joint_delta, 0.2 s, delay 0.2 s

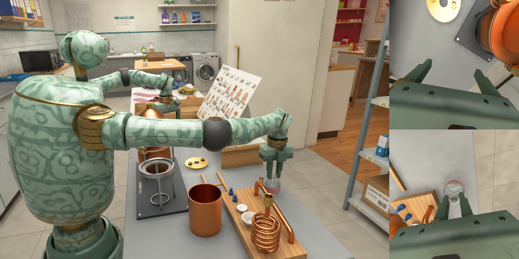R joints 100 41 -94 50 123 -101 -29, 646 -405 81, 0 0 -100, 93 -36 0, 24. L joints 110 31 -93 109 131 -108 20, 474 101 161, 0 0 -100, -100 5 0, 102. Torso joints 222. Base. Camera -23 -925 582, 50 79 -36, 84 -54 -3

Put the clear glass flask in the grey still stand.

R511506500516507486517476 L500500500501500500500500 B500500500
